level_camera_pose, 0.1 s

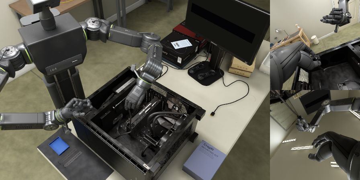R -216 740 585, 68 -50 -54, 53 -18 83, 28, tips 13 19 104, 20 59 105, 5 59 105, -8 34 56, -18 33 50. L -49 798 647, -28 96 1, 47 12 87, 5, tips 14 -27 104, 13 -51 106, 5 -38 52, -9 -36 47, -18 -35 43. Base. Camera 1169, -2 73 68, 100 2 0
R446685396568450446553482583028t500500500i500500500m500500500r500500500l500500500 L488699412472596501547512587005t500500500i500500500m500500500r500500500l500500500 B500500500

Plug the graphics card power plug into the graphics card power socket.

Rl501500500 L489700413460592506533508594000t503468484i506531483r500501500
